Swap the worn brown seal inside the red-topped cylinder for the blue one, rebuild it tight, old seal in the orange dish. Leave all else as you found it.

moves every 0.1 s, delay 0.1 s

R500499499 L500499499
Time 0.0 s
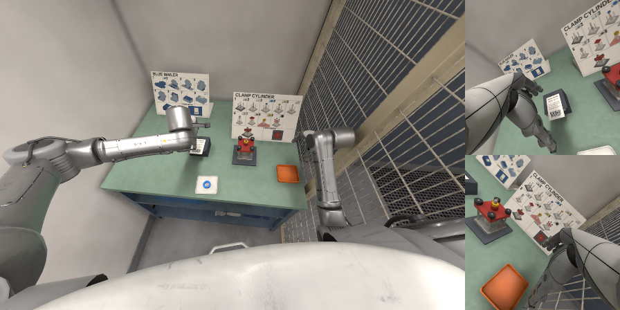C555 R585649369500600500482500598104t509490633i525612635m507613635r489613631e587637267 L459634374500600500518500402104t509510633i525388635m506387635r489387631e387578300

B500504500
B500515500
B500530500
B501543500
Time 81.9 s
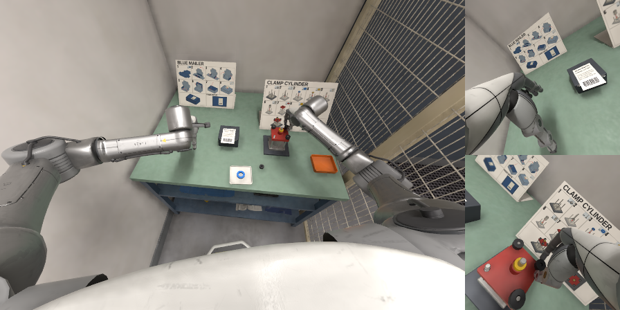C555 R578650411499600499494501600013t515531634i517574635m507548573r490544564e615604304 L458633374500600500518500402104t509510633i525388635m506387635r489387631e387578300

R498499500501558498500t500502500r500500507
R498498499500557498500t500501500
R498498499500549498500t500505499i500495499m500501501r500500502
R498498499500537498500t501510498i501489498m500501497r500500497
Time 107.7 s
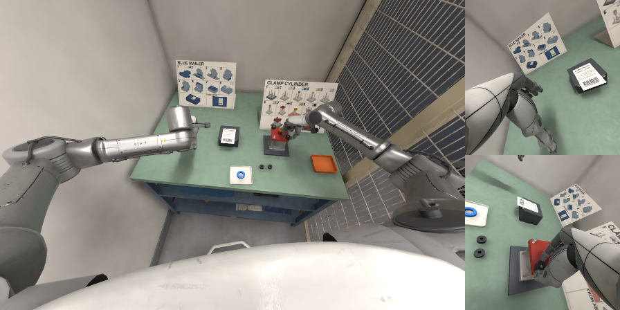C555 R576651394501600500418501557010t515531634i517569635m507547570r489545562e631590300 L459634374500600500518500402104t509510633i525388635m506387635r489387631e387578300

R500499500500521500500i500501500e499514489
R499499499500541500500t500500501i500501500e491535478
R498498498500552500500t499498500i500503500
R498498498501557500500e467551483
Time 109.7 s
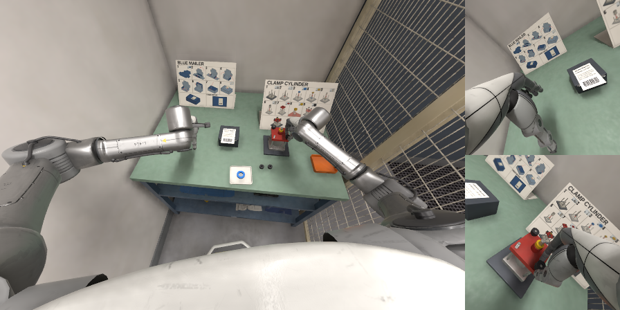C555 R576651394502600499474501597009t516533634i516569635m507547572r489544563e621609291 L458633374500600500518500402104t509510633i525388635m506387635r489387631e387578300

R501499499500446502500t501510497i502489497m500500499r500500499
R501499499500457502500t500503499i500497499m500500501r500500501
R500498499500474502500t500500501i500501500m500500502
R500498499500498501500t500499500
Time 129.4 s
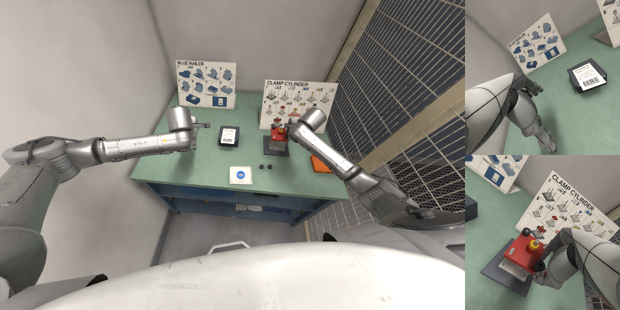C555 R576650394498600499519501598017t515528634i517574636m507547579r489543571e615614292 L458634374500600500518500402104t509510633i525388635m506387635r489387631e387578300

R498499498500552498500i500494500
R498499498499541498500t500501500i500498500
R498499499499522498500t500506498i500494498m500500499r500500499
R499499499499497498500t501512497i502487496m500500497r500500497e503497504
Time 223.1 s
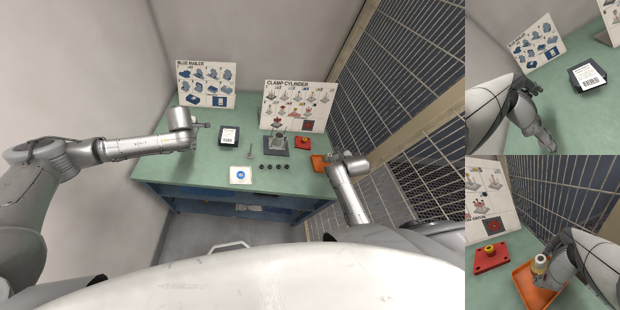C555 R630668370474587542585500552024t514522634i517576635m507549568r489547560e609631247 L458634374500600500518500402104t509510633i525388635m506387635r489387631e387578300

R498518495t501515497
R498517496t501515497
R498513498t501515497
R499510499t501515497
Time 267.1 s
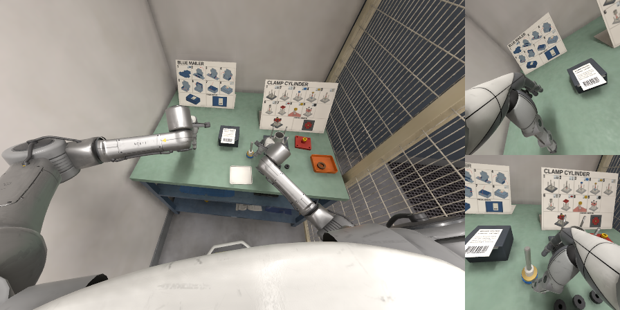C555 R535665380455587522545501589036t513515634i516587636m507547580r490544571e590636270 L459633374500600500518500402104t509510633i525388635m506387635r489387631e387578300

hold
Rt500499500i500501500m500500501
Rt499494501i502508501m499501512
Rt497485501i505516501m498514536
Rt497480500i506518500m499546550
Rt497482498i507516498m501559538
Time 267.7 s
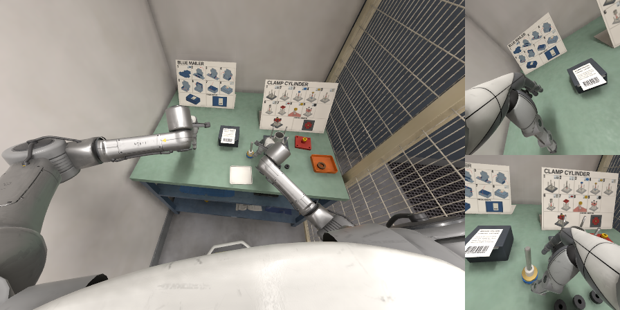C555 R534665380455587522545501589049t511507635i519596637m506549598r490544571e590636271 L459633374500600500518500402104t509510633i525388635m506387635r489387631e388578300

Rm502543515
Rm502523501
hold
Rm500505500
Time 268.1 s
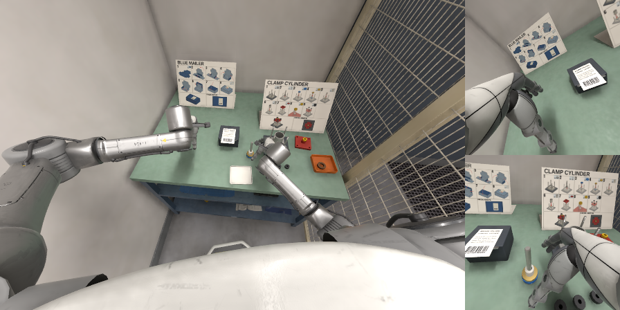C555 R534665380455587522545501589104t509490633i526612635m507608635r490544571e590636270 L459633374500600500518500402104t509510633i525388635m506387635r489387631e388578300

R499497500500499499500t501506500i500495500m500494500
R497492500499498498500t501509501i500491501m500489500
R496487501498496495500t502511500i500490500m500488500
R495485502496493492500t502510500i500490500m500490500
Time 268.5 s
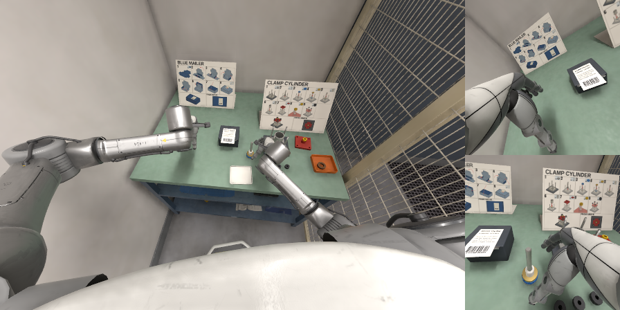C555 R534664381456587521544501590094t510496634i526606635m507605635r490544571e590635272 L459633374500600500518500402104t509510633i525388635m506387635r489387631e387578300

R494484502495491490500t502510500i500490500m500490500
R494484502495490488500t502510500i500490500m500490500
R493484502496490487500t502510500i500490500m500490500
R494484502496489487500t502510500i500490500m500489500
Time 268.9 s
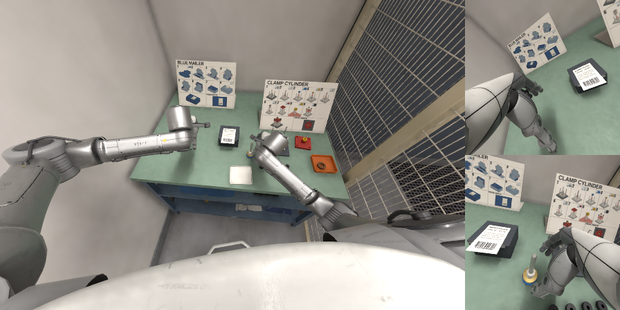C555 R532658381467594511533501594067t512509634i526592635m507592635r490544571e592631282 L459633374500600500518500402104t509510633i525388635m506387635r489387631e388578300

R493484502496489487500t502510500i500489500m500489500
R493484502497489487500t502510501i500489500m500489500e501483531
R493484502498490487500t501509501i500489500m500490500
R494484501498491489500t501509500i500495500m500495500
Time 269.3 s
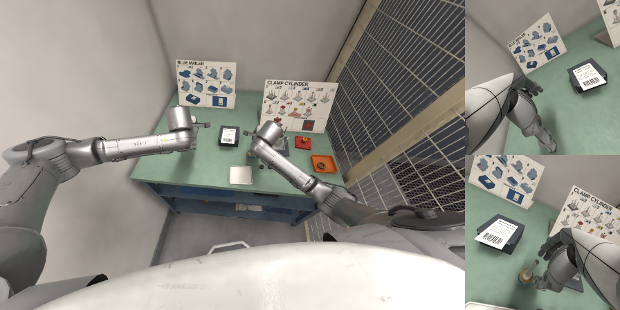C555 R530652382485599503518500598040t514522634i526578636m507578635r490544571e593626293 L459633374500600500518500402104t509510633i525388635m506387635r489387631e388578300

R494485501498493491500t501503500i500496500m500497500
R494487501499495494500i500499500m500499500
R496490500500497496500t500504499i500496499m500497499r500500499
Rt500501500i500499500m500499500r499500500
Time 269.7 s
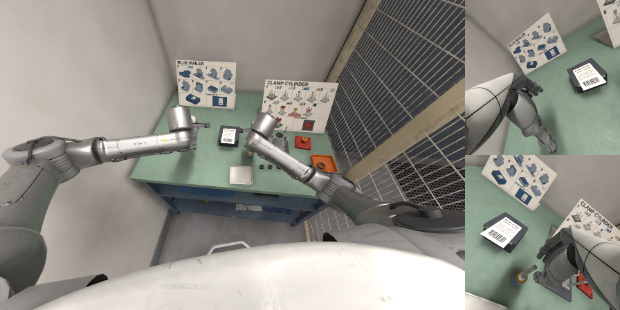C555 R528646383499600500508500600027t515528634i526572636m507572635r490544571e592621301 L459633374500600500518500402104t509510633i525388635m506387635r489387631e388578300

R500498499500499500500t500502500i500499500m500499500
Rt500505499i500498500m500498500r500500499
Rt500501500i500501500m500501500r501500500
Rt500499500i500501500m500501500
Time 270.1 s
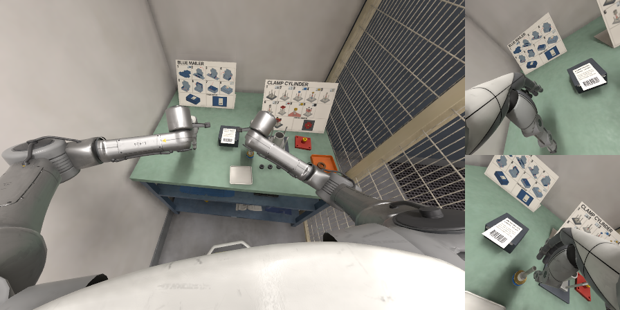C555 R528645383500600500506500600022t515532634i526570635m507570635r489544571e591621302 L459633374500600500518500402104t509510633i525388635m506387635r489387631e387578300

Rr500500501
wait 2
R500504499
R499510499
R499515499
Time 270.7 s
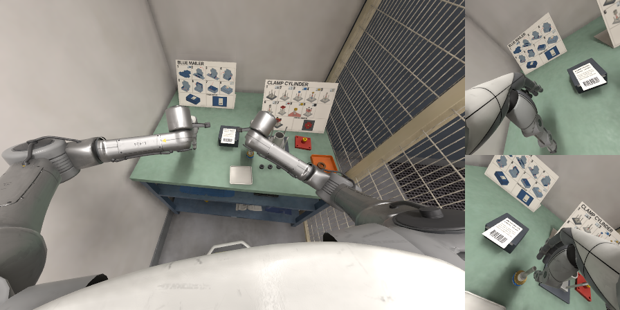C555 R528646383500600500506500600023t515531634i526571635m507570635r489544571e591621302 L459633374500600500518500402104t509510633i525388635m506387635r489387631e388578300

R500517498
R500515498
R500511498
R500505499
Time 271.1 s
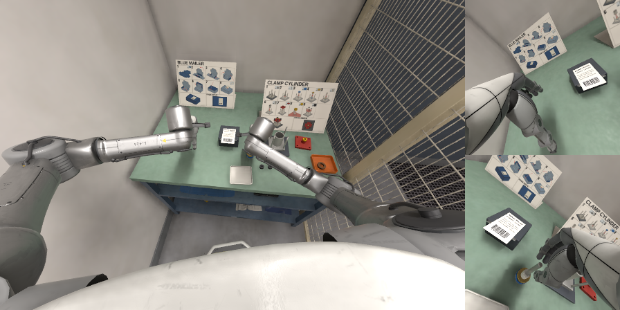C555 R527653383500600500506500600023t515531634i526571635m507570635r489544571e591623300 L459633374500600500518500402104t509510633i525388635m506387635r489387631e388578300

hold
hold
Rt500501500i500499500m500499500
Rt501504500i500496500m500495500
Ri500496500
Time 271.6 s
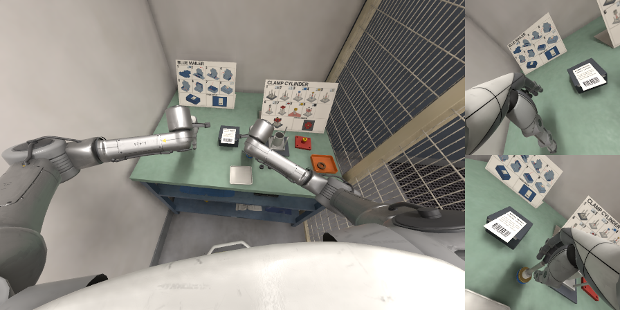C555 R527654383500600500506500600022t515531634i526570635m507570635r489544571e591623299 L459633374500600500518500402104t509510633i525388635m506387635r489387631e388578300

Rt501504500i500495500m500495500
Rt500503500i500495500m500495500
Rt500503500i500495500m500495500
Rt500503500i500495500m500495500
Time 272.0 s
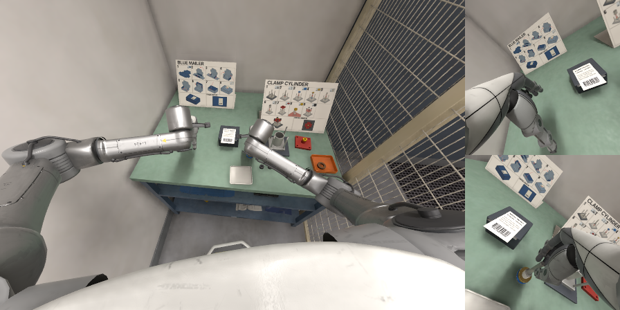C555 R527654383500600500506500600011t516536634i526563635m507563635r489544571e591623299 L459633374500600500518500402104t509510633i525388635m506387635r489387631e388578300

Rt500503500i500495500m500495500
Rt501503500i500495500m500495500
Rt500501500i500497500m500499500
Rt501506498i499498499m499498498r500500499
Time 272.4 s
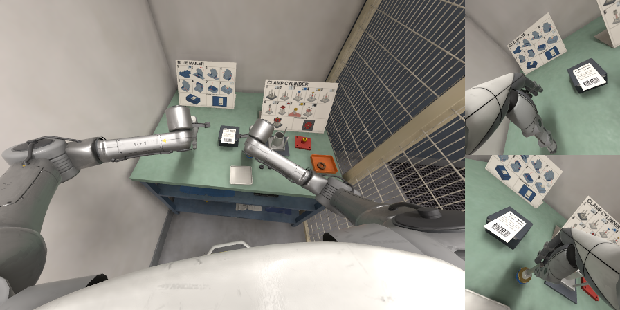C555 R527654383500600500506500600005t516537635i526558636m507558636r489544571e591623299 L459633374500600500518500402104t509510633i525388635m506387635r489387631e388578300

Rt501512496i498496498m499495497r500500497
Rt501515495i498494497m499493496
Rt500508497i499495497m500496498r500500497
Rt500508498i499494498r500500497
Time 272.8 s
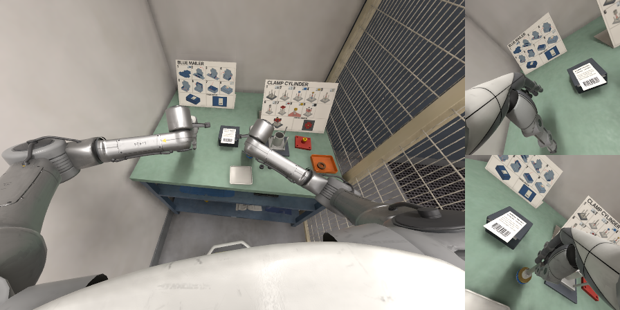C555 R527654383500600500506500600002t517540634i525559636m506557634r489544568e591623299 L459633374500600500518500402104t509510633i525388635m506387635r489387631e388578300

R500499499t500508498r500500497
Rt500508498m500497499r500500497
Rt500509497r500501497
R500499499t500509497r500501497
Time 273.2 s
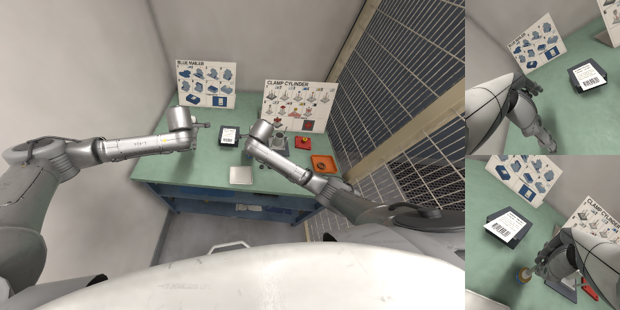C555 R527654383500600500506500600002t517540634i526559636m506557635r489544564e591623299 L459633374500600500518500402104t509510633i525388635m506387635r489387631e388578300

R500498499t500508498r500501497
R500495499t500508498r500501498
R501492499t500508498
R501488499t500510496i498492497m500496498r500502499
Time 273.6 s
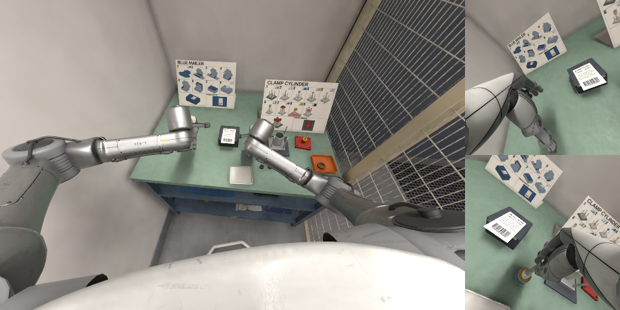C555 R527653383500600500506500600002t517540634i526559636m506558635r489545561e591623299 L459633374500600500518500402104t509510633i525388635m506387635r489387631e388578300

R501484500t500511496m500495498
R502476501t500513496i498491497m500494498e502492511
R504471501t500513496e504489513
R507467502t500513496
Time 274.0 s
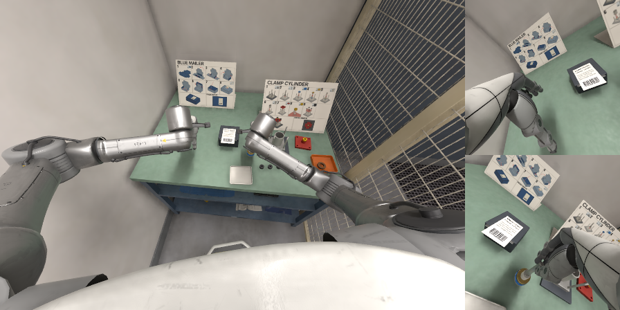C555 R528646383500600500506500600002t517540634i526559636m507557635r489547560e592621301 L459633374500600500518500402104t509510633i525388635m506387635r489387631e388578300

R510463504t500513495
R514460506t500513495
R517459507t500513495
R522461510t500513496
